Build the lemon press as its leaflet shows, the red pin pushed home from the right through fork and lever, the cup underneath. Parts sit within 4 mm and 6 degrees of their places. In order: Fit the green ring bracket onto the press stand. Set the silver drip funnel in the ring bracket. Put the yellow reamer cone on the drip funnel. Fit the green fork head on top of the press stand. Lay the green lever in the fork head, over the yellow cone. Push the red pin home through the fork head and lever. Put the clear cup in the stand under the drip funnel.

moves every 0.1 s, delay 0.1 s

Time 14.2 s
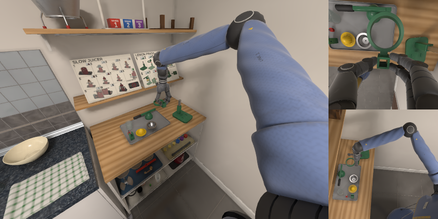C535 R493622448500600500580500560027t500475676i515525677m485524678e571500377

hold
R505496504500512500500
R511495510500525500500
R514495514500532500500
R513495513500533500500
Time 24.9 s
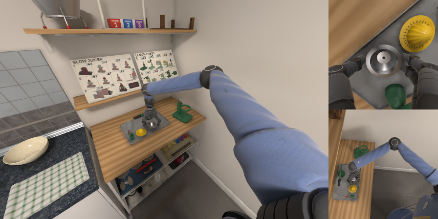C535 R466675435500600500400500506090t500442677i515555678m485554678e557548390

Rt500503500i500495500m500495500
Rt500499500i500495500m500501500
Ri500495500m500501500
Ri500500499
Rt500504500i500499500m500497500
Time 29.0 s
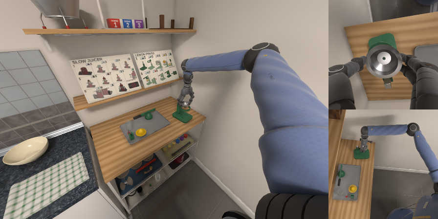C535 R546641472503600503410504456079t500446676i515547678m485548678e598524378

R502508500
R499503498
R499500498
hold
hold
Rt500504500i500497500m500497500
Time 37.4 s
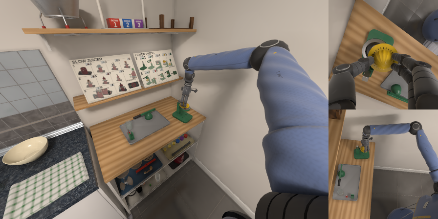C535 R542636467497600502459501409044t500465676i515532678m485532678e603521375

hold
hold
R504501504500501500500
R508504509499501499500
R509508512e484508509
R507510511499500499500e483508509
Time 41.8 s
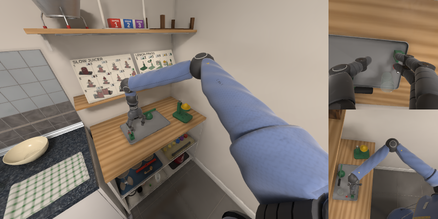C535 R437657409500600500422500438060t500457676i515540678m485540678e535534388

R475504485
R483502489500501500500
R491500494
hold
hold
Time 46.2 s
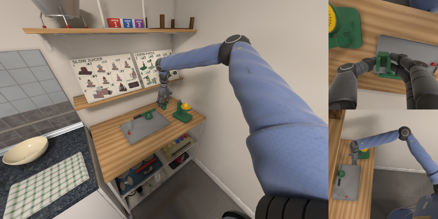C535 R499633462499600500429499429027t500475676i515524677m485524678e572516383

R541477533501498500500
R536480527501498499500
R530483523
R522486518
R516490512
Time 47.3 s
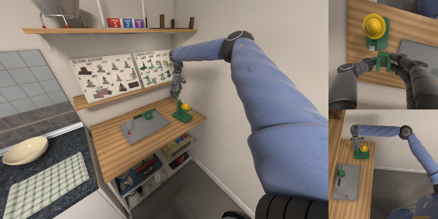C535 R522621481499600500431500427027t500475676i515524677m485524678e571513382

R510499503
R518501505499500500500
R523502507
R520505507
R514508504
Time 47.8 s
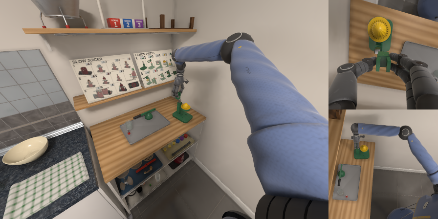C535 R530623484499600499432499427027t500475676i515524677m485524678e572516383

R506509500500499499500
R502507499
R499508498
R499512498e494511504
R500513498e494512504
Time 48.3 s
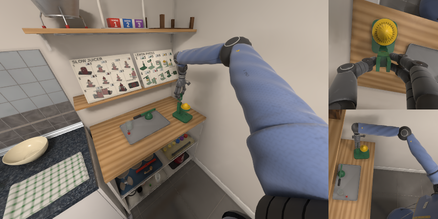C535 R533629485500600499432499426027t500475676i515524677m485524678e573519383

R500512498e494514505
R499507498e494512504
R499502498e494508503
Re494505502
R500499498
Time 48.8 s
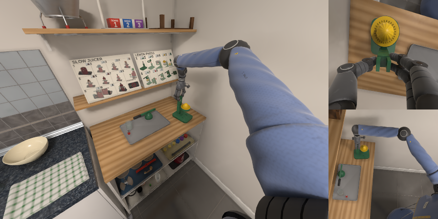C535 R533634486500600499432499426027t500475676i515524677m485524678e573521384

hold
Rt500521492i500483494
R499500498t500510497i500492498m500491498
Rt500499500i500500501m500500501
Rt500498500i500502500m500502500
Rt500498500i500503500m500503500
R499499499t500497499i500504499m500504499
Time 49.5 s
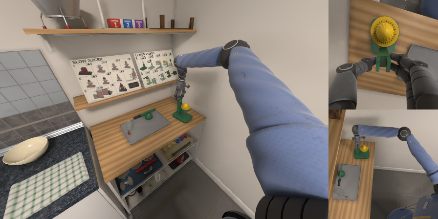C535 R533634486500600499432499426032t500472676i515526678m485526678e572521384

Rt500494500i500506500m500507500
R499491498
R499483497t500496501
R496473497500501500500
R491465496500502500500i500501500
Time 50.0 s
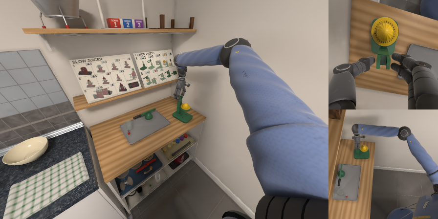C535 R532629485500600499432499427044t500466676i515532678m485533678e572518383

R477468493501510501500
R460481489502521502500
R452500487502528502500
R450513488502531503500
R453519489502531503500e491521507
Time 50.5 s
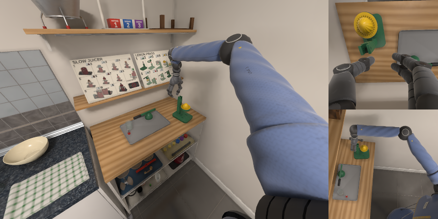C535 R513623481497600503410499456044t500466677i515532678m485533678e571518384

R456519489502532504500e491521507
R457517488502532505500e492521507
R458518488501531505500
R458518488501531505500
R457519489501531506500
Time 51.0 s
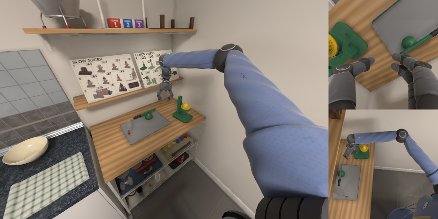C535 R491633476493599508401493511044t500466677i515533678m485533678e567528387

R456518489501531506500
R456519488501531506500
R455519488501530506500e483525505
R455519489500529507500e479525505
R458517490500526506500e478523504
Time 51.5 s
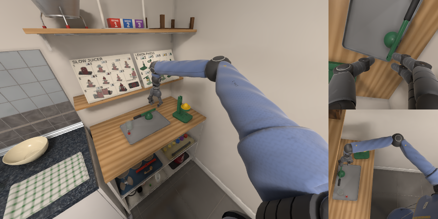C535 R468644471489598514423483561044t500466677i515533678m485533678e559539389

R464515490500521505500
R473511492501514504500
R480508494500507502500
R487504496
hold
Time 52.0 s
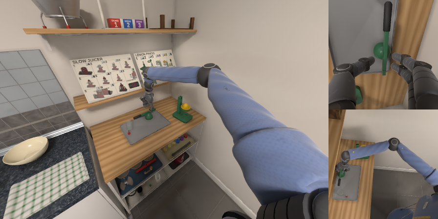C535 R455650468488598516440480577044t500466677i515533678m485533678e552546390

R499499498501500501500
hold
hold
R498500499t500501500m500499500
R496508502t500505500i500496500m500495500
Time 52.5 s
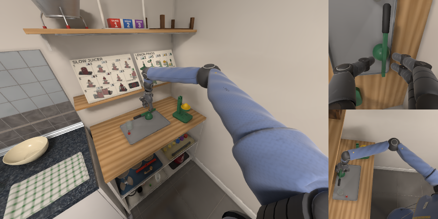C535 R454651468487598516440479577044t500466677i515533678m485533678e553547390

R494518504500499499500
R494524505t500505500i500496500m500495500
R494523504t500505500i500496500m500495500
R497518502t500505500i500496500m500495500e489512500
R498511501t500505500i500496500m500495500
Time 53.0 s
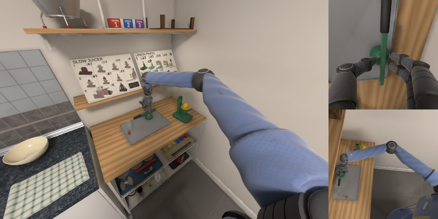C535 R452661471487598516439480577030t500474676i515527678m485525678e547553390

R499505500t500505500i500496500m500495500
R499501499t500505500i500496500m500495500
Rt500505500i500496500m500495500
R499500499t500505500i500496500m500495500
Rt500505500i500496500m500495500
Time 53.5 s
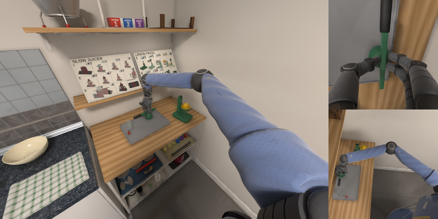C535 R452663471487598516439479577016t500481676i515521678m485518678e546553391

Rt500501500i500496500m500495500
Rt500499500i500496500m500495500
Ri500496501m500500499
Ri500496500m500501499
Ri500495500
Rt500501500i500499500m500499500
Rt500510496i500493497m500492498
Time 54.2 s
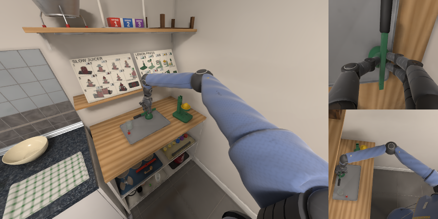C535 R452663471487598516439479577013t500481677i515515679m485517678e546553391

Rt500519492i500486494m500485495
Rt500525488i500481491m500481492
Rt500523489
Rt500523489i500481491m500482492
hold
Ri500481492
R500496498
R500490498
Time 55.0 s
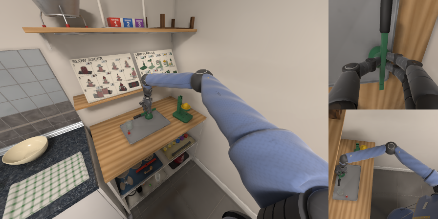C535 R452663471487598516439480577008t500484676i515514678m485514677e546553390

R501481498500499500500
R505469498500497500500
R512458498500495499500
R525452498499490499500e518472498
R536451498499485498500e525470497
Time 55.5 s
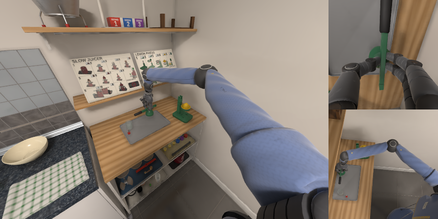C536 R457648471487598515433480571008t500483676i515514678m485514677e553544390

R547455499499481498500e531472496
R551459499499479497500e532474494
R555461499498478497500e531476493
R553461498498477498500e529476492
R553461498498476498500e529477490
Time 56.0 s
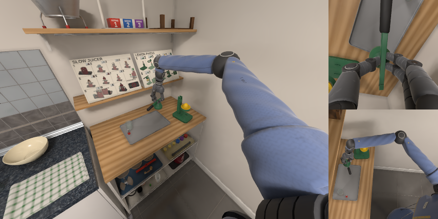C535 R483629471486599509411484542008t500483676i515514678m485514677e572530386

R554460498499475498500e526477490
R554460499499475499500e523476489
R554461498499475499500
R553461499499476499500e514475489
R551462499499476499500e507467487
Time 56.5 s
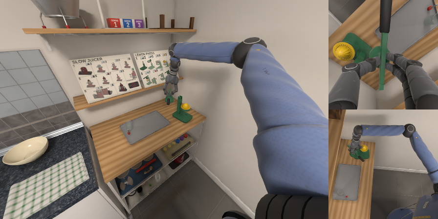C535 R511610471485599502401485500008t500483676i515514678m485514677e587516379

R552461499499476500500e502459485
R553460498499476500500e499463486
R555461498499476500500e498473489
R555468498499476501500e498483493
R547494499499478501500e498498499
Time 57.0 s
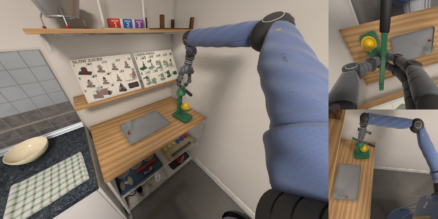C535 R539593471484599494411483458008t500483676i515514678m485514677e593499371

R536523499500479501500e501512505
R520543499500481500500e498522511
R507546499500484501500e496527514
R499540498500488501500
R499532497500491501500
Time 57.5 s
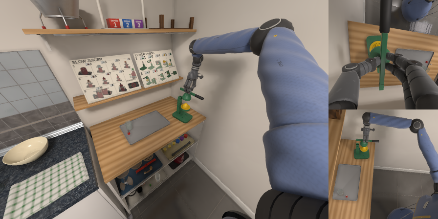C536 R549612471484598488429481433008t500483676i515514678m485514677e595507373

R500522497500494500500
R500515497
R499507498
hold
hold
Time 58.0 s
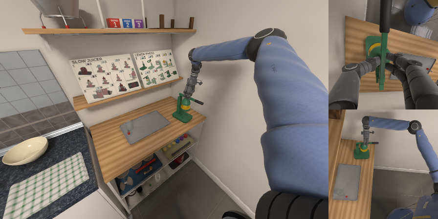C535 R549621470485598487432480429008t500483676i515514678m485514677e595512375

hold
hold
hold
R498499497502499499500
R498502497503499497500
R498503497
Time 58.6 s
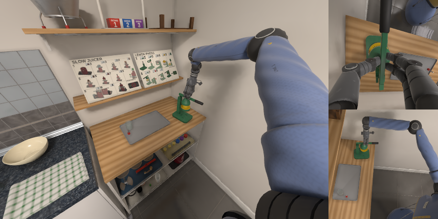C535 R549622470487599489433483428008t500483676i515514678m485514677e596511374

R499502498501500499500
R499502498
R500502498
R500504498
R500507498
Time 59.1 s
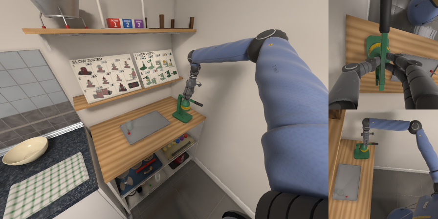C535 R548625470487599490433484428008t500483676i515514678m485514677e597513375

R500508498
R499507498
R499504498
R499502498
hold
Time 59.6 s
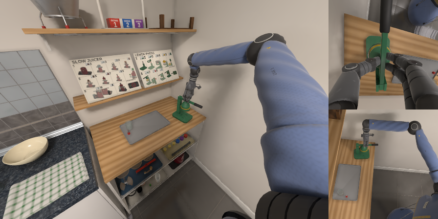C535 R548629470488599490433484428008t500483676i515514678m485514677e597516375

hold
R499500499t500512495i500491496m500491497
R499501499t500501500i500499500m500499500
R499500498t500498500i500501500m500501500
Rt500497500i500502500m500503500
R499499499t500497500i500504500m500504500
R499496499t500492500i500510500m500509500
